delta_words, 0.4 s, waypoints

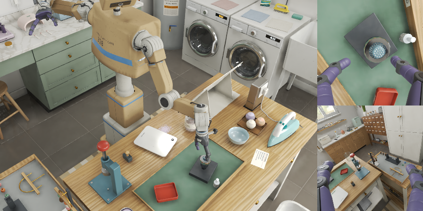R -590 773 1441, 17 27 -95, -94 33 -7, 126, tips 0 -74 146, 0 74 147. L 248 1250 1012, 12 99 -6, 42 -11 -90, 72, tips 0 45 147, 0 -44 147. Base. Camera 1392, 1 67 74, 100 -2 0

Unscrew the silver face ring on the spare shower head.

R right 2 near 1 tipaway 0 L right 17 down 31 near 13 tipaway 4 cw 8 tipleft 6 open 1t500500500i500500500 B500500499
